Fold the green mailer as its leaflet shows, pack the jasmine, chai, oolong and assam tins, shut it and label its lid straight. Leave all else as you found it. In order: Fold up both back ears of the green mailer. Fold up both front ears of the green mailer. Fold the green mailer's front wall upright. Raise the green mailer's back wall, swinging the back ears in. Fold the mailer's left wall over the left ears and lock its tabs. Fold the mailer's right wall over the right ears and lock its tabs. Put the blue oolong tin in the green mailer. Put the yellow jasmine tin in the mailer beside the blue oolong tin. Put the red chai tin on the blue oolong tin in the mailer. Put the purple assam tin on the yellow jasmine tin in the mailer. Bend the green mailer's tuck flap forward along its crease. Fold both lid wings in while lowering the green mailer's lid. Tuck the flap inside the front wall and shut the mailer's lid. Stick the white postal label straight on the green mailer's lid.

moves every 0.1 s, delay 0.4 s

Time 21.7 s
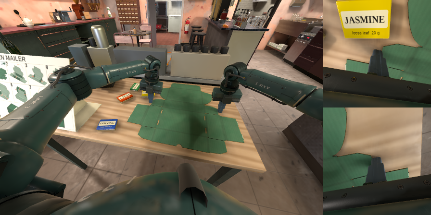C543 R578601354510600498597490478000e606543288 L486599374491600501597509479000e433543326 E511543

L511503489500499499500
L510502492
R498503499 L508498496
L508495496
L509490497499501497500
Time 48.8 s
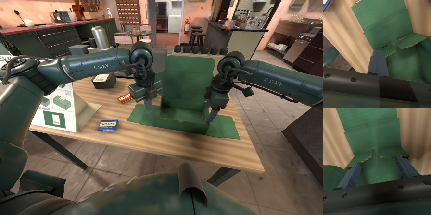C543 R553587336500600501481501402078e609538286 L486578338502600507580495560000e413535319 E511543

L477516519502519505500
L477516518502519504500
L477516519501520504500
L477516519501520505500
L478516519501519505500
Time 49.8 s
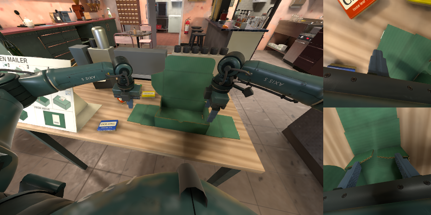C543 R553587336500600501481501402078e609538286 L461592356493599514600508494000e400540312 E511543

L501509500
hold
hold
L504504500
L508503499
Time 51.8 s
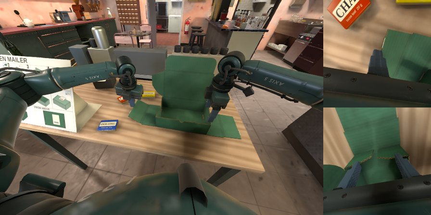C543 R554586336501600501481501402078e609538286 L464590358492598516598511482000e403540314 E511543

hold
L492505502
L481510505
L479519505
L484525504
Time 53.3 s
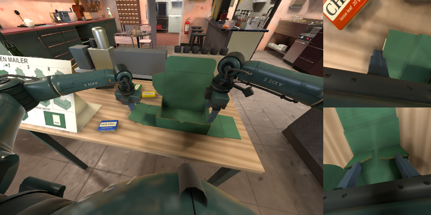C543 R554587336501600501481501402078e609538286 L463599358500599514598503481000e400544312 E511543

L521490497497502488500
L522493496497502490500
L523494496498501493500
L523497496499501496500
L516506498500500500500
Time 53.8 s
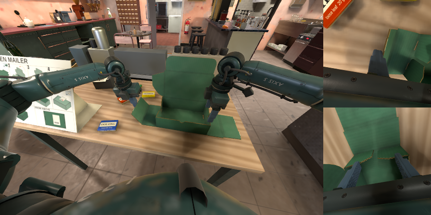C543 R554587336501600501481501402078e609538286 L470591357522597510596480479000e396543309 E511543

L506517500501499504500e506499505
L498525501502499510500e509499507
L495527501502498515500
L498523501503498518500
L502516500503498518500
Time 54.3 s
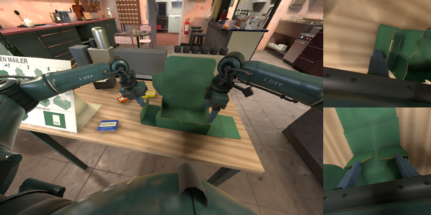C543 R554587336500600501481501402078e609538286 L479590355529595508594473478000e399544311 E511543

L506508500503498512500
L509504499501499505500
L508501499499500500500
L506497500499501497500
L505489500499501493500
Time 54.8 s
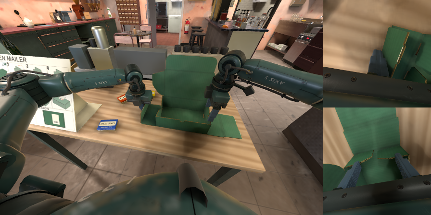C543 R554586336501600501481501402078e609538286 L478599355503599514598500481000e407543316 E511543

L507483500498502489500
L510480499496502485500
L513480499496503481510
L516482498496503480506
L518485497496503480512
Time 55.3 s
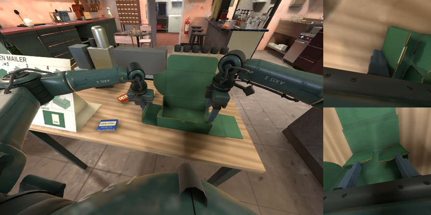C543 R554586336501600500481501402078e609538286 L479597355504599514598499481000e409542317 E511543

L519488497496503480500
L518493497496503480525
L518499497496503480500
L515503497496502482500
L509504499497501489500
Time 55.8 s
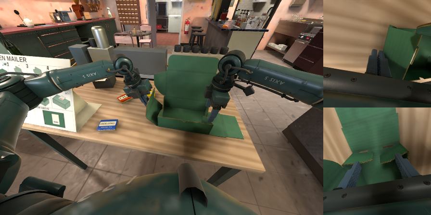C543 R554586336501600501481501402078e609538286 L485586354537593506591465477008e402543313 E511543

L503504500498501496500
hold
hold
L506497499499501497514
L512492497499501494522
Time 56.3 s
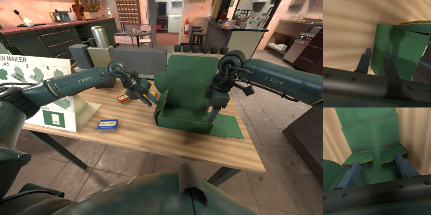C543 R554586336501600501481501402078e609538286 L492584352561579500577440477028e398549309 E511543

L518492497500501496500
L521498497500500502515
L525504497501500507500
L526507497502499510500e524492517
L520508499505498513500e523486516
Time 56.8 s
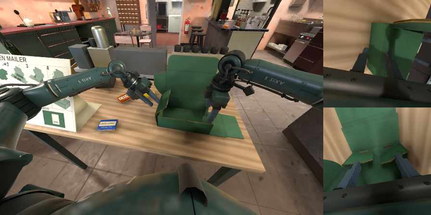C543 R553586336501600500481501402078e609538286 L495582352566575499573436477042e398550309 E511543

L510507500507497516500
L503507501509496517500
L501507501510496517496
L501507501511496517500
L500507501512496516493
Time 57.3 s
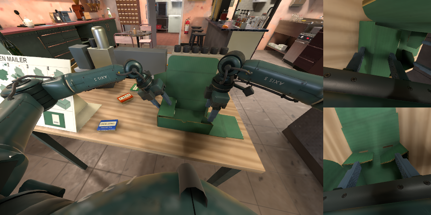C543 R553586336500600501481501402078e609538286 L506584350553585504583450475053e408547317 E511543

L501508501513496514500
L501509501514495512493
L500510501515495509500
L500512500517497505490
L498514501518498502500
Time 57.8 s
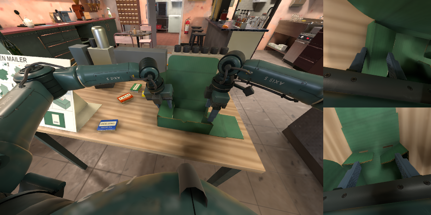C543 R553586336501600501481501402078e609538286 L506587350525594525595481476045e418539322 E511543

L499515500516499500496
L499512501510499499500
L499509501503500499497
hold
L499507500
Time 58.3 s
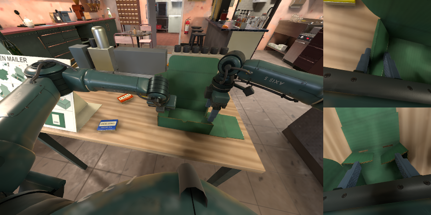C543 R554586336501600500481501402078e609538287 L504591351511583555598500480028e424537324 E511543

L499507500
hold
hold
hold
L496504501499499501490
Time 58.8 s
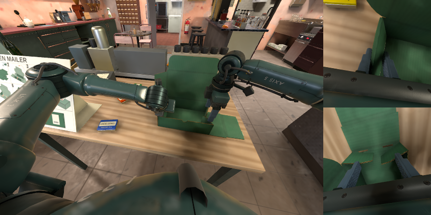C543 R553586336500600501481501402078e609538286 L504592351512579560598500480025e423539324 E511543

L493502502499500501490
L493501502499500501476
hold
hold
hold
hold
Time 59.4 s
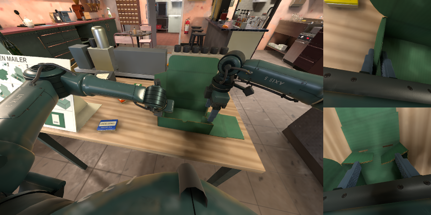C543 R553586336500600501481501402078e609538286 L502592351512580559598500480012e422539323 E511543

hold
L501506501500499500510
L501512501500499500506
L501516501
L500514501
L499507501
L498503501
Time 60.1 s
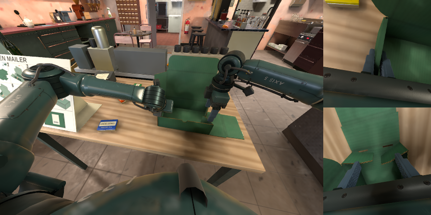C543 R553586336500600501481501402078e609538286 L502593351512579559598499480015e421539323 E511543

hold
L499502502
hold
hold
L499502502501500500497
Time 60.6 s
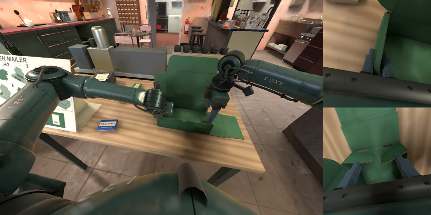C543 R553586336500600500481500402078e609538286 L502595351512580559598500481014e422541323 E511543

L499503502500500500496
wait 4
L500508501
L500513500
L500518500
L499522499
L499522499
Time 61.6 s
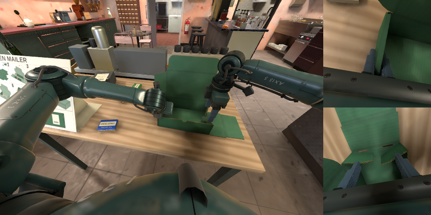C543 R553586336500600500481500402078e609538287 L502595351512580559598500481011e422541323 E511543

hold
L499520500
hold
L499520500502501501503
hold
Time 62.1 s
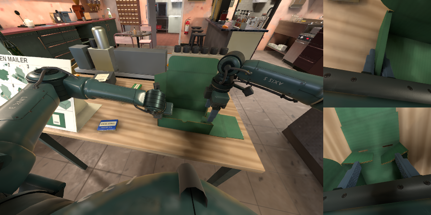C543 R553586337500600500481500402078e609538287 L502597351512581558598499481011e422542323 E511543

hold
hold
L499518501
hold
hold
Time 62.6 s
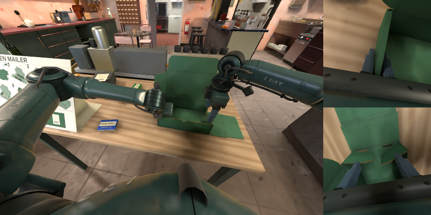C543 R553586337500600500481500402078e609538287 L502597351512582557598499481014e422542323 E511543

L499512502
L499507503
L500502503
L500498504
L501498504
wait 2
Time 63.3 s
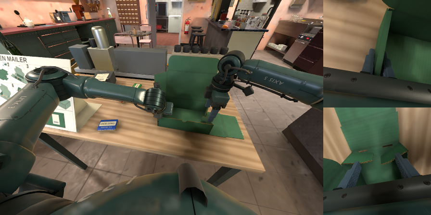C543 R553586337500600500481500402078e609538287 L502597351512582556598499480014e421541323 E511543

hold
L500502502501500500497
hold
L500503501500500500497
hold
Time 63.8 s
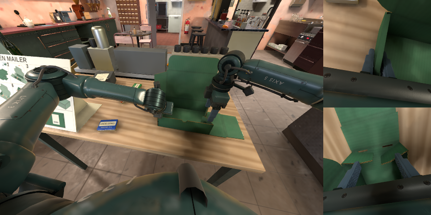C543 R553586336500600500481500402078e609538286 L502595351512580559598500480014e422541323 E511543

L501503501
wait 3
L501508501
L501513500
L501518499
L500522499
L500522499
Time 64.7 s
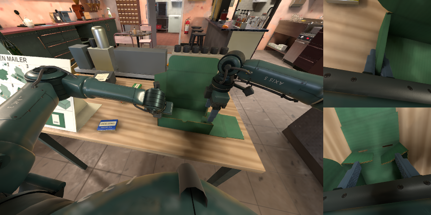C543 R553586336500600500481500402078e609538286 L502595351512580559598500480009e421541323 E511543

L500520499
hold
hold
hold
L501518500502500500504
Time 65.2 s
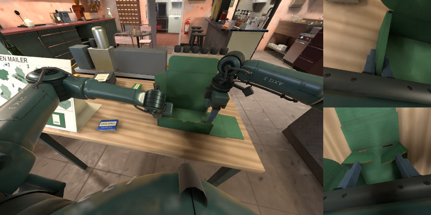C543 R553586337500600500481500402078e609538287 L502597352512580558598499480010e421542323 E511543

hold
hold
L500518500
hold
L500519501
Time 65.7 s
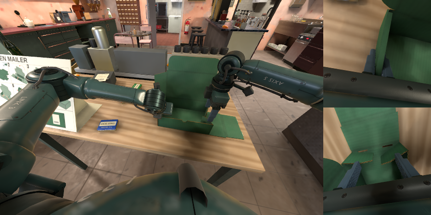C543 R553586337500600500481500402078e609538287 L502597352512581557598500480012e421542323 E511543

L500520501
hold
hold
hold
R501512500 L500518501
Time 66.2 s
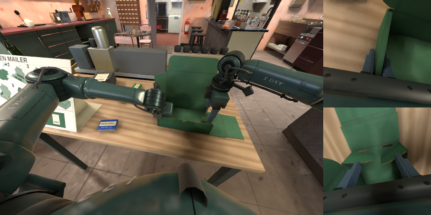C543 R553586337500600500481500402078e609538287 L502597351513582556598499480014e421542323 E511543

R503508500 L500514501
R505503500 L500508502
R507499500 L500503503
R508495500500501500500 L499498503505500500486
R507490500 L500498503504500500500
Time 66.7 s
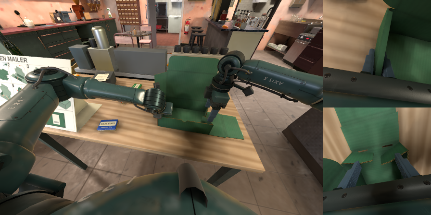C543 R553586337500600500481500402078e609538287 L502597351513582556598498480014e421542323 E511543

R506488498501499500460 L499498502
R508491493501493499460 L493500503
R512493487502487499460 L487500504
R514496485503483499460 L485500503
R515498486503481499460 L487501503
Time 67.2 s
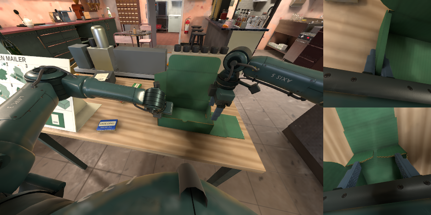C543 R556583336500600500480500402078e611537285 L502596351512581558598500480009e421541323 E511543

R514500490502480498460 L492502502
R515502494501480498462 L497503501500500500510
R515503496501481498500 L500505500501500500505
R516504497501481499500 L501506500
R516504497501481498500 L501507499
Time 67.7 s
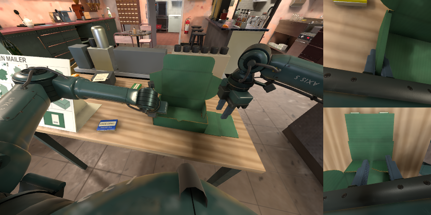C543 R563580329501600504506504400034e617536278 L496596352512580559598500480009e416541320 E511543

R516504498501481498500 L501507500
R515504499501481498500 L501507500
R515506500501481498500
R515508501501481498500e506500490
R515509501500481497500
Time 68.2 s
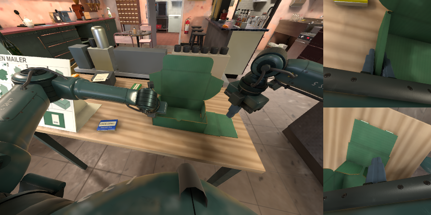C543 R571581327502600506541505409000e622537272 L496596352512580559598500480014e415541320 E511543

R515509502500481496500
R515511503500481495500
R516513504500481495500
R516514505499481495500
R516514506499481494500
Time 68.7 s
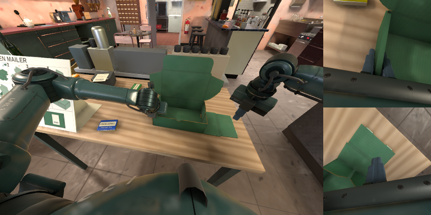C543 R578585327503600508569504428000e626538267 L496597352513580558598499480014e415541320 E511543

R515515506499481494500
R515515506500481495500
R514515506500482495500
R510516505500487496500
R506517504500492497500
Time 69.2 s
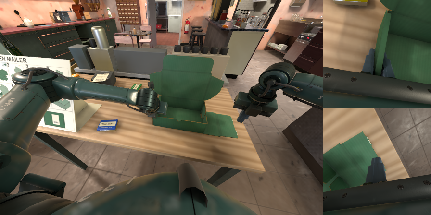C543 R587591330509599509590496456000e627540265 L496597352513580558598499480014e415541320 E511543

R502518502500496499500
R499518501
R499512501
hold
hold
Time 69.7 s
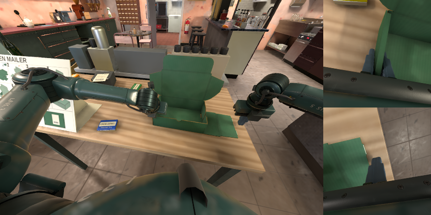C543 R592599332513598512597489478000e627542264 L496597352513580558598499480014e415541320 E511543

R496503503
R492503505
R488503506
R487503504
R490502503
R493501502
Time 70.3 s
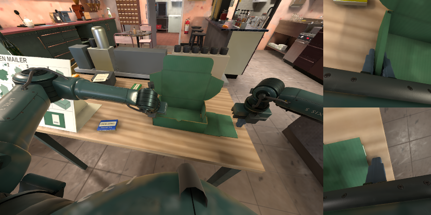C543 R592602332513598511597489479000e627544264 L496597353513580558598499480014e415541321 E511543

R494498502
R494494501
R494489501
R492485501
R489481502
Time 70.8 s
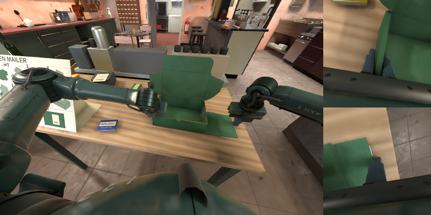C543 R588602333514598511597488479000e625544267 L496597353513580558598500480014e415541321 E511543

R486479502
R483480503500499502500e495490509 L501506500501499501500
R482483503e494491509
R487491502e495495507
Re498499503
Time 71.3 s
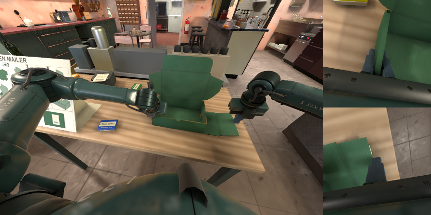C543 R587596334514598511597488478000e625542268 L496597353513580558598499479014e415541320 E511543

R496502500
hold
R499502499
R510505498
R521508497
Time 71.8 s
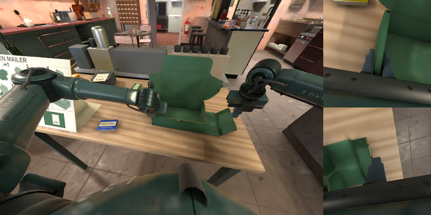C543 R582589335514598512597489479000e623538271 L496597352513580558598500479014e415541320 E511543

R523516497
R517524497
R508528499
R500523501
R493514502500500501500
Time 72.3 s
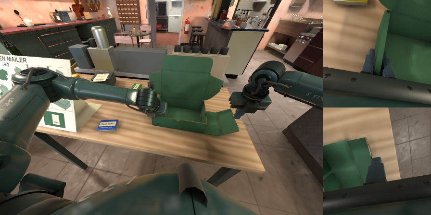C543 R586591334513598512597490479000e625539268 L496597352513581558598500479014e415541320 E511543

R488505503501500504500
R489496503502499507500
R491489502502498511500
R489485502503498513500
R487485502503498514500
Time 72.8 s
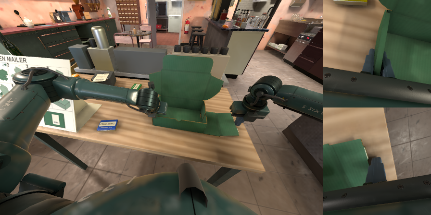C543 R589602333512599511597490479000e626543266 L496597352512581558598500480014e416541321 E511543

R484486503503497514500
R483487503502498513500
R481489504502498511500
R479491504502498510500
R476493504501498508500
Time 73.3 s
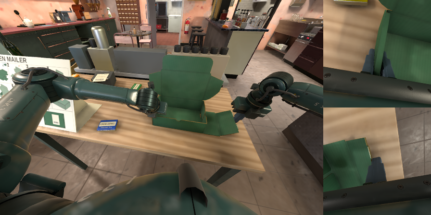C543 R585596335494599516598509481000e628543262 L496597352512580558598500480014e415541321 E511543

R476496504
R485506503500500500500
R495517501499500496500e496502507
R502526500497501490500e494499511
R504527500496502485500e490500517
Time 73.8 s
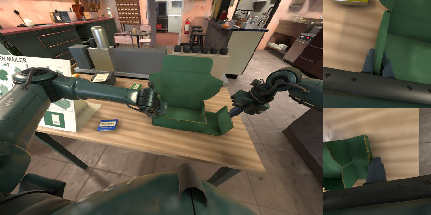C543 R575591336475595519595527485000e628544262 L496597352512580558598500480014e415541321 E511543

R501523500496503482500e486501522
R496516501496503482500e484499524
R493507502498502488500
R492502503
R493499502500500501500
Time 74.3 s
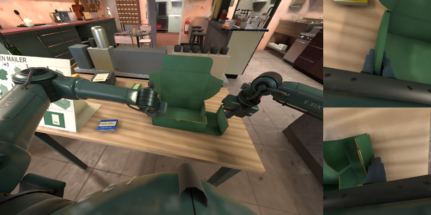C543 R573598337487598516597516483000e625544268 L496596352512580558598500480014e415541321 E511543

R494495501500499503500
R494488501502499507500
R492483501502498511500
R489481502503497516500
R486480503504497519510
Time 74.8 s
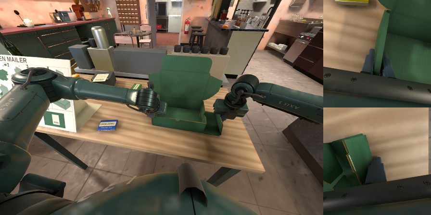C543 R571602337505599513598498480000e620544275 L495597353512580558598500480014e415541320 E511543

R484482503504497520506
R481485503504497521514
R480491504504496520500
R481495504504496520524
R483501503504496520500
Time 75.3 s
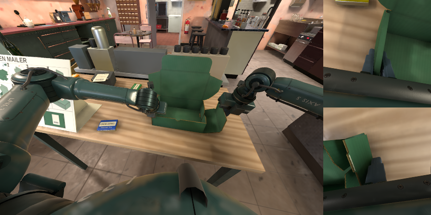C543 R569594338486598517597517483000e624543270 L495597353512580558598500480014e415541320 E511543

R486505502503497518500
R492505502502498511500
hold
hold
hold
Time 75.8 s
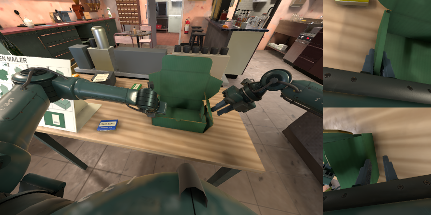C543 R561588339452585522585551491028e627548264 L496597353512580558598500480014e415541320 E511543

R498493500501500504514
R495486501501499507522
R488489502501499504500
R481498504499500498516
R473504505498500494500e489493522
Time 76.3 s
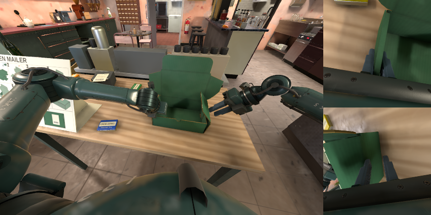C543 R558589340443579522580560493028e627550262 L496597352512580558598500480014e415541321 E511543

R466507506498500492500 L504506500
R468509504499500487500
R472509501499501484500
R474509499501501483500
R500499501500499507500 L501501500500501500500
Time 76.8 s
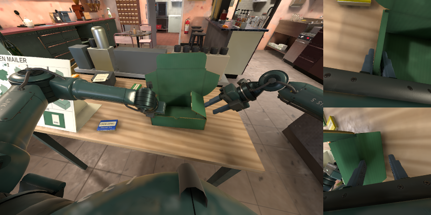C543 R554585342444580523581559492051e626549265 L494597353512580558598500481017e414541320 E511543

R501497502500497515500 L503501500500501499506
hold
R496500501501499501497
hold
hold
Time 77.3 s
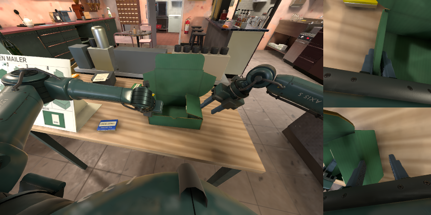C543 R554586342454586523586549489054e623544271 L491596354511581557598499482014e412541318 E511543

hold
hold
R501502501500497502503 L502501499501499500500
R504502502500495505500 L502501499501498500500
R507502502500494507500 L503501499502498501500
